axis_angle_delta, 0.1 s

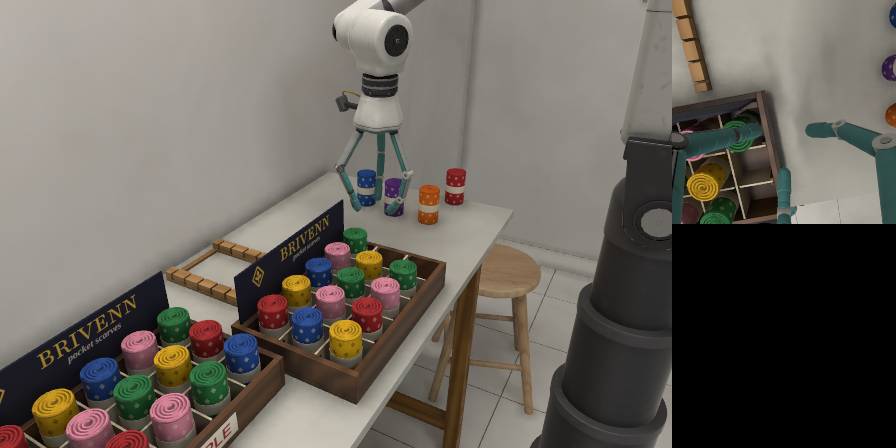R 435 -139 121, 3 -2 -100, -64 -77 -1, 54, tips 0 -33 199, 29 17 199, -28 17 199. Base. Camera 28 640 531, 48 -75 -46, -85 -53 -2

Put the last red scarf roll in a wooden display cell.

position: -0.9 -7.2 0.0; rotation: 0.02 0.05 -1.00 11.0; gripper: 5.3; thumb: 0.0 0.0 0.0; index: 0.0 0.0 0.0; middle: -0.1 0.0 0.0
base: 0.0 0.0 0.0
